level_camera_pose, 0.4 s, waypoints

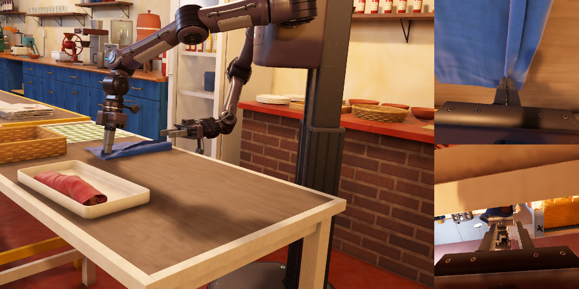R -157 304 1450, -71 0 -70, 70 -6 -71, 36. L -334 337 1316, -9 97 -20, 70 -8 -71, 2. Base. Camera 362, 1 22 97, 100 -5 0
R461576613429500430570494429036 L417584579491597480570492429002 B500500500

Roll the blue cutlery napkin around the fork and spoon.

R460576613429500430570500429036 L417584579491597480570492429003
